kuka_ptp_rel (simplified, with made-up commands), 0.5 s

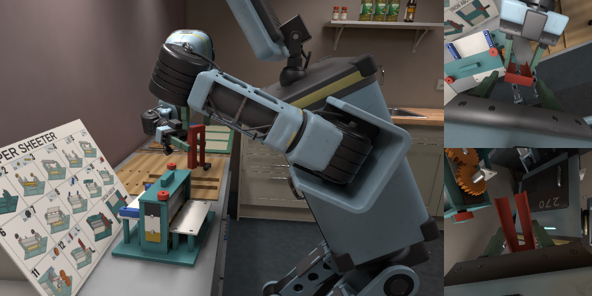R joints 128 34 -113 91 -3 87 73, 391 -77 215, -79 58 -20, -59 -81 0, 56. L joints 141 2 -81 92 -67 98 -122, 384 -70 285, 0 0 -100, -58 -81 0, 79. Torso joints 379. Base. Camera 256 834 471, 5 -96 -27, -100 -6 3

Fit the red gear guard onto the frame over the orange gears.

R: GRIP(53.6)
L: PTP_REL {A1 -1.33, A2 0.28, A3 -0.93, A4 1.51, A5 -1.25, A6 -1.22, A7 0.65}
